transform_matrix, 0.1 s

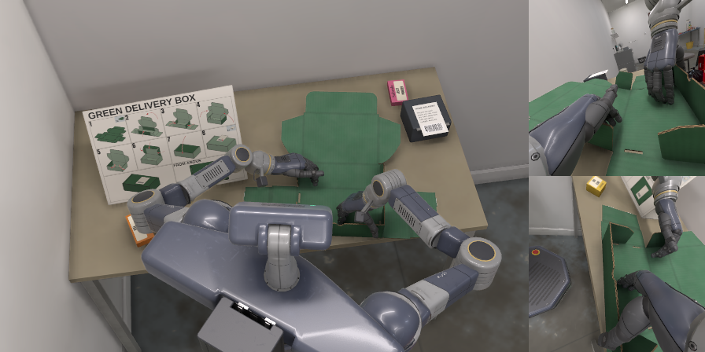R 445 13 835, -12 -28 -95, 9 95 -29, 96, tips 15 -8 123, 21 106 124, 4 106 125, -12 107 121, -28 103 103. L 497 205 831, 6 -50 -86, -78 51 -35, 0, tips 56 -103 75, 21 -67 125, 4 -68 125, -13 -68 122, -34 -69 109. Base. Camera -422 -305 2539, 44 31 -84, 52 -85 -5
right matrix: -0.989 0.088 -0.122 0.445 0.118 0.954 -0.276 0.013 0.092 -0.287 -0.953 0.835; gripper: 0.096; thumb: 0.015 -0.008 0.123; index: 0.021 0.106 0.124; middle: 0.004 0.106 0.125; ring: -0.012 0.107 0.121; little: -0.028 0.103 0.103
left matrix: -0.617 -0.785 0.063 0.497 -0.701 0.511 -0.498 0.205 0.359 -0.351 -0.865 0.831; gripper: 0.000; thumb: 0.056 -0.103 0.075; index: 0.021 -0.067 0.125; middle: 0.004 -0.068 0.125; ring: -0.013 -0.068 0.122; little: -0.034 -0.069 0.109
base: 0.000 0.000 0.000

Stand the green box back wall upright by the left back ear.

right matrix: -0.987 0.087 -0.137 0.445 0.127 0.940 -0.316 0.011 0.101 -0.329 -0.939 0.824; thumb: 0.014 -0.008 0.123; middle: 0.000 0.126 0.120; ring: -0.013 0.108 0.121; little: -0.028 0.105 0.101
left matrix: -0.686 -0.717 0.128 0.479 -0.677 0.563 -0.474 0.194 0.267 -0.412 -0.871 0.824; ring: -0.013 -0.068 0.121
